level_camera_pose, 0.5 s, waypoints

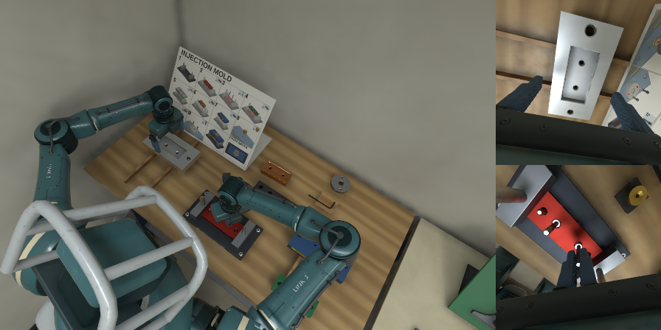R 12 963 385, -1 100 0, 91 1 41, 7. L -214 944 681, 0 100 0, 59 0 81, 110. Base. Camera 1042, 6 85 52, 100 -7 0
R503741346499600500591501541007 L446736420500600500559500581110 B500500500

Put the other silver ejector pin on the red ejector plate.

R503743346499600500591501541000 L446736420500600501559500581110
